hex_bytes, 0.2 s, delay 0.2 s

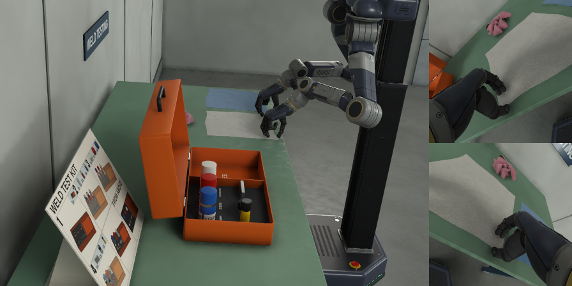R 280 822 2242, -3 100 -1, -100 -3 0, 28, tips 15 17 124, 24 61 125, 6 60 125, -10 40 66, -22 39 60. L 284 822 2011, -4 100 1, 100 4 0, 29, tips 15 -16 124, 24 -61 125, 6 -60 125, -10 -40 66, -22 -39 60. Base. Camera 837, 3 40 92, 100 -7 0

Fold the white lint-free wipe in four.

800800800800800800C578008008008007DA8018007E1801800800800800800800800800800800800800C708008008007FA824801800825801800800800800800800800800800
